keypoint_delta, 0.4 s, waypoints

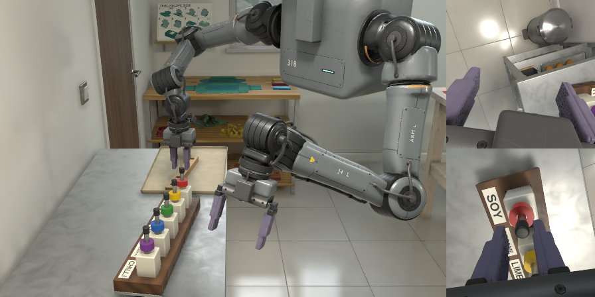R -144 600 1395, 0 100 0, 98 0 -22, 31. L 23 497 809, -27 94 -20, -89 -17 42, 94. Camera 1640, 0 36 93, 100 1 0

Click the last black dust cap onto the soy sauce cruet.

R499448559471500507528500494 L500500500
